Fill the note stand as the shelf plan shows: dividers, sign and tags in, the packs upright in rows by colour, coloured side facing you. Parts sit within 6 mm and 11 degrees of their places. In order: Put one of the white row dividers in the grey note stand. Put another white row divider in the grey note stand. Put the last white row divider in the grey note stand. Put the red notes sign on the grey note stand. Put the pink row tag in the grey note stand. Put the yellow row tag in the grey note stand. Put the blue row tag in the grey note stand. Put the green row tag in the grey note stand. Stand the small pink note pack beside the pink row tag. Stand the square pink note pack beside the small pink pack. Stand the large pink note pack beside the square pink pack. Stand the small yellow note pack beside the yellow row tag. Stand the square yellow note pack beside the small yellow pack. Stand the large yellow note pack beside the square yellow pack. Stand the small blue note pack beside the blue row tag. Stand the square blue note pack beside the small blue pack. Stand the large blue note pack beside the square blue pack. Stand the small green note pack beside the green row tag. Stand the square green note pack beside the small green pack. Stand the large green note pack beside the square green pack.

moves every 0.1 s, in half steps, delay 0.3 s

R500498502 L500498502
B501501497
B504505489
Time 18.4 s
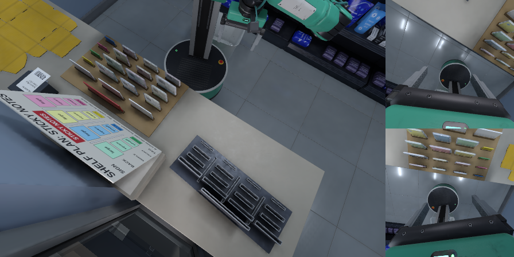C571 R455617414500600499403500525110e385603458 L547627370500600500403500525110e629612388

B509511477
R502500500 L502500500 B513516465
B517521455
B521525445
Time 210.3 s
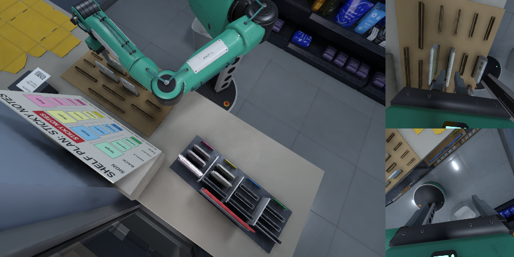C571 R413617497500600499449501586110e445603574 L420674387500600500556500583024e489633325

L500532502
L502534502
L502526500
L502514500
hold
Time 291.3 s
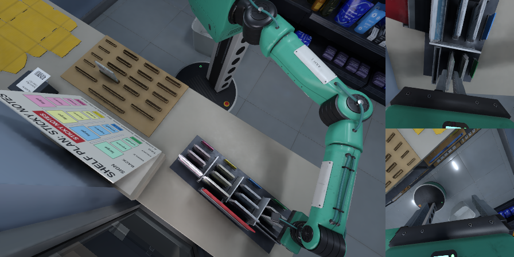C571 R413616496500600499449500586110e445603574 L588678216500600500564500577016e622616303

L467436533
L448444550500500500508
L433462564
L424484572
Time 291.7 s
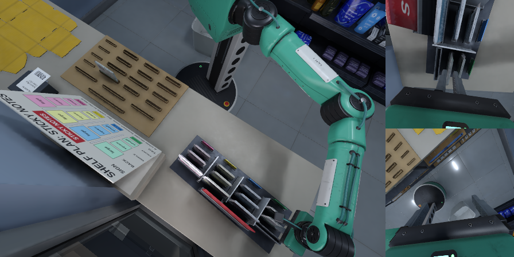C571 R413616496500600499449500586110e445603574 L587670217500600500564500577016e623615304

L418496577
L416500577
L416498579
L416500579
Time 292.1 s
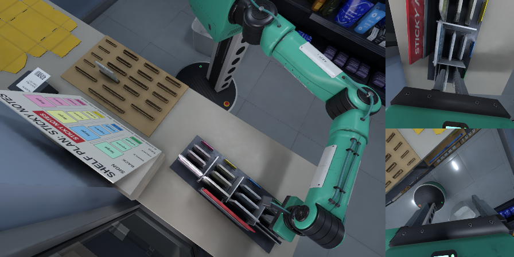C571 R413616496500600499449500586110e445603574 L574662230500600499564500577024e627613307

L418500577502498500500
L416500577
L416500577502498502500
L418500577
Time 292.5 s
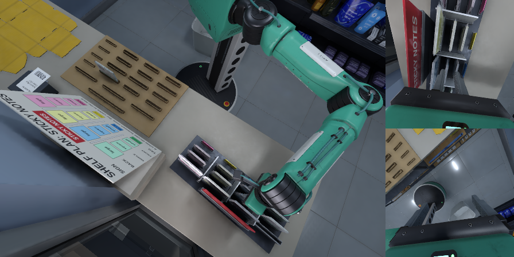C571 R413616496500600499449500586110e445603574 L556662246500600499564500577024e627613307

L418500579500498500500
L418502577500496500500
L418504577
L416506577502498502500
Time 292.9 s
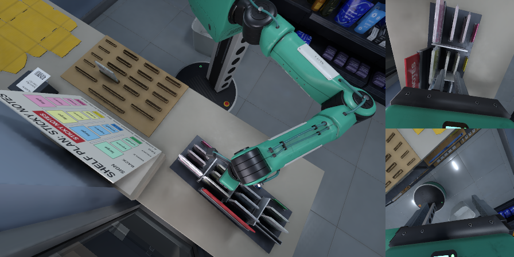C571 R413616496500600499449500586110e445603574 L538662262500600500563500578024e622615303

L418506577
L420506575500498500500e429520468
L420504575500496500500e423520470
L420504577e418522473
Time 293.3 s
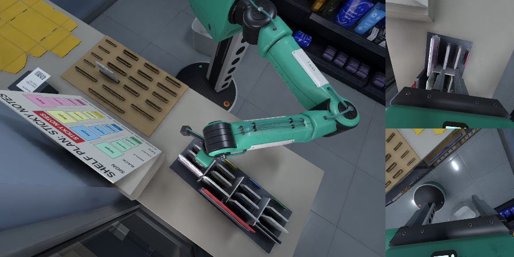C571 R413616496500600499449500586110e445603574 L521663278500600500561500579024e612619297

L418506577502498500500e412524475
L418506577500496502500e404522480
L418506575e398522484
L420506575500498500500e395522488
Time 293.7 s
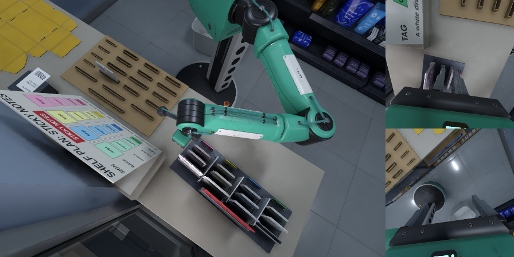C571 R413617496500600499449500586110e445603574 L503664294500600500560500580024e596624291

L420504577502498500500e391520495
L420504577e392516501
L420504575500498502500
L420506575
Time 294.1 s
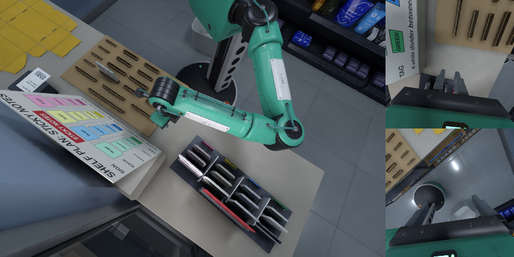C571 R413617497500600499449500586110e445603574 L486666310500600499558500582024e574628287

L420506575500498500500
L420504575
L420504575
L420506575500500502500e399502536
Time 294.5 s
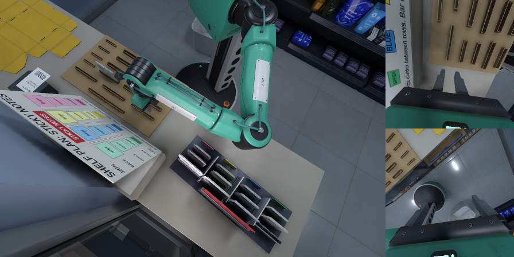C571 R413617497500600499449500586110e445603574 L468667326500600500557500582024e551632289

L420506575
L420504573
L420506575
L420506575
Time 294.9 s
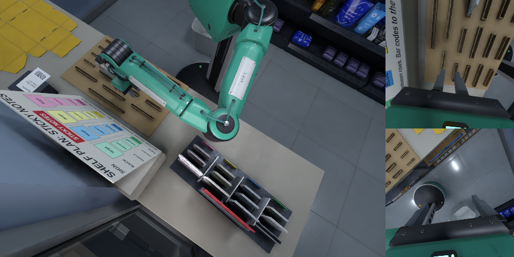C571 R413617497500600499449500586110e445603574 L451669342501600500556500583024e529634296

L420504575
L420504573
L427506568
L437504559e437492563
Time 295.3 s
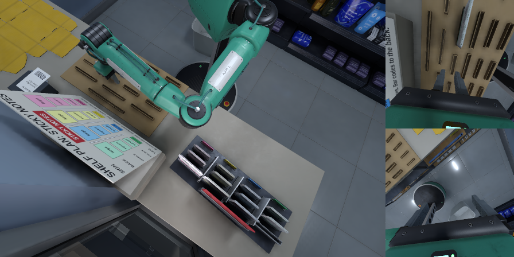C571 R413617497500600499449500586110e445603574 L433670358501600500556500583024e509634307

L453508542e458490546
L472514526e474500530
L489514511
hold
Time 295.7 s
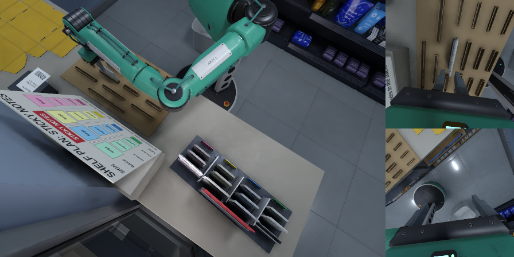C571 R413617497500600499449501586110e445603574 L417671373501600500556500583024e493633321

hold
L502498500
hold
L502506500
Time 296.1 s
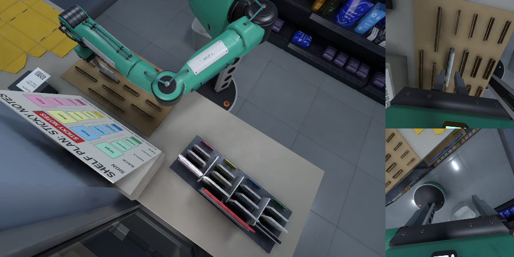C571 R413617497500600499449501586110e445603574 L413674377500600500556500583024e490634325

L502518498
L504526498500502500500
L504526498
L502522500
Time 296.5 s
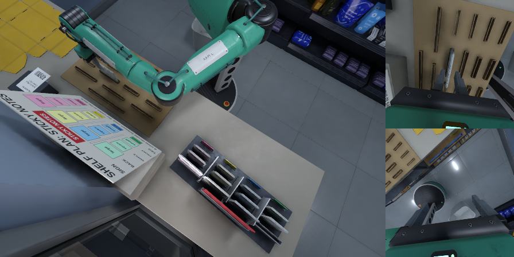C571 R413617497500600499449501586110e445603574 L413675377500600500556500583024e489634325

L502518500
L502510500
L504504500
hold
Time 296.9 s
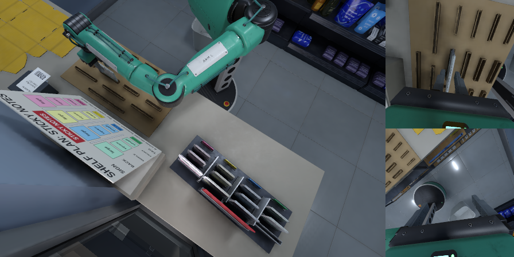C571 R413617497500600499449501586110e445603574 L412680377500600500557500582024e490637325

L502498500500500500476
hold
hold
hold
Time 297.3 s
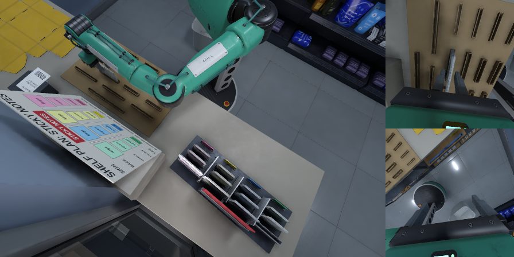C571 R413617497500600499449501586110e445603574 L413682377500600500557500582024e490638326

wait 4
L506498498
hold
L506498498
hold
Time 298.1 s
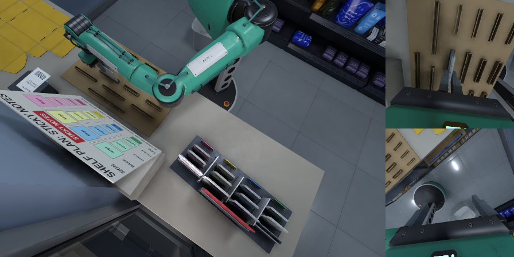C571 R413617497500600499449501586110e445603574 L412682377500600500557500582007e490638326

hold
L504484498
L504466498
L507450493
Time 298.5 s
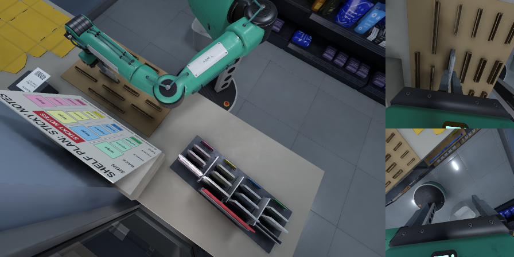C571 R413617497500600499449501586110e445603574 L413682377500600500557500582007e491638325

L517444487
L537452465
L560464443
L574472428e568478428
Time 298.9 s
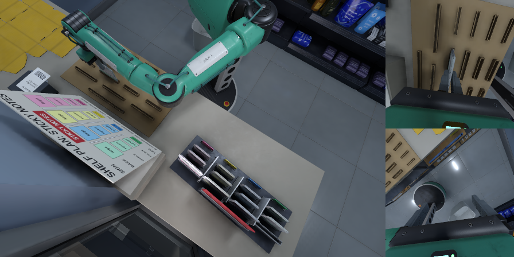C571 R413617497500600499449501586110e445603574 L413676376500600500557500582007e490635325

L582476423e580464423
L584478421e585472429
L584480421e587486437
L584478421e592494442
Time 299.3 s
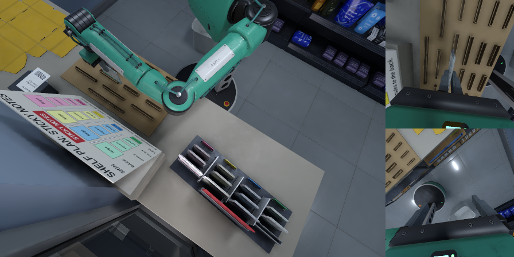C571 R413617497500600499449501586110e445603574 L424668366500600500557500582007e500631314

L584478419e594496448
L584478419500502500500e595490454
L584478419
L584478419
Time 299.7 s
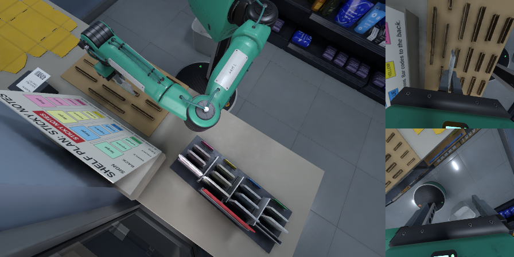C571 R413617497500600499449501586110e445604574 L441664349500600500557500582007e518627300

L584478421500502498500
L582478421
L582478421500502500500
L582478421500502500500e598486490
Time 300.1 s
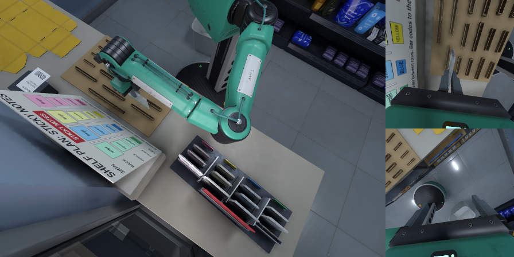C571 R413617497500600499449501586110e445604574 L458659332499600500558501582007e540625291

L584478421500504500500e598484494
L584480421e594486500
L582480421500502498500e589494505
L580476421500502498500
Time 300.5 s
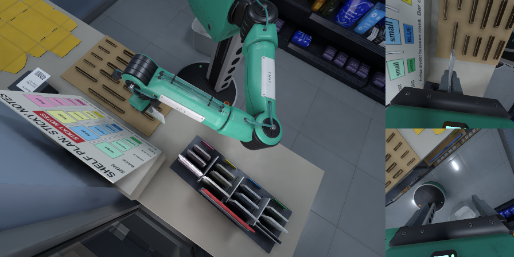C571 R413617497500600499449501586110e445603574 L475655315500600500559500581007e561623287

L582480421500502500500
L584478423498504500500
L584476423
L582480421500502500500
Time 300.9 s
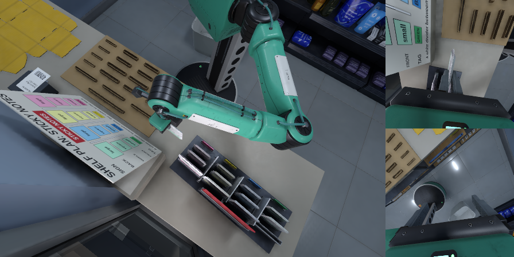C571 R413616496500600499449500586110e445603574 L492651298500600500561500579007e581621288

L582486421500502500500
L582492421
L584494421498502500500
L582496421
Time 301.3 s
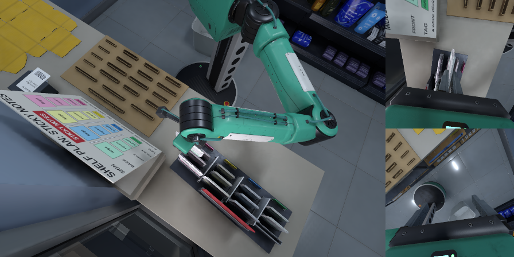C571 R413617497500600499449501586110e445603574 L509647281500600500562500578007e598619292

L584496421
L582498421500502498500
L582498421e523504512
L582498421
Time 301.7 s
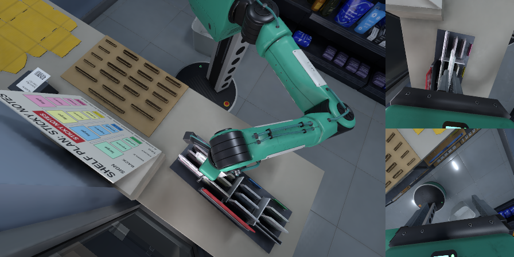C571 R413616496500600499449500586110e445603574 L526646264499600500564500577007e610617296

L582498423498500500500
L584496423
L584498421
L582498421
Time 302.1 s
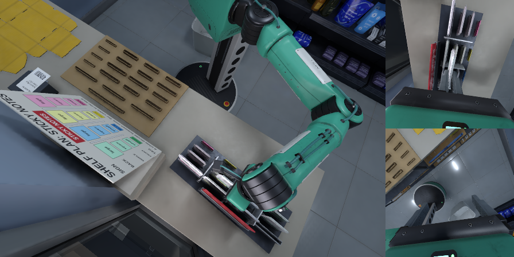C571 R413617496500600499449500586110e445603574 L543646246500600501564499577007e616617299

L580498421
L578498423
L578502425
L569510434
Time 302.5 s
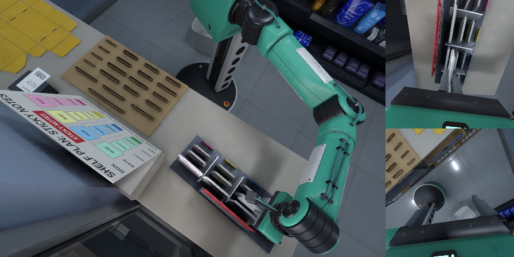C571 R413616496500600499449500586110e445603574 L561646229499600501564500577007e616617300

L554524447
L533542467
L517558485
L506558496
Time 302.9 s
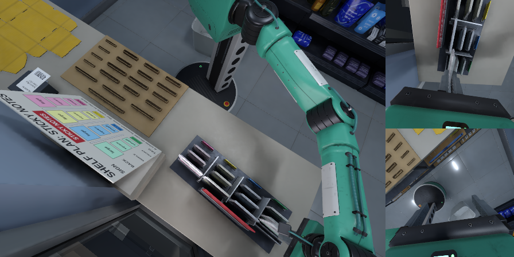C571 R413616496500600499449500586110e445603574 L577647213499600501564499577007e610618296

L502546500
L500524502498500500500
hold
hold
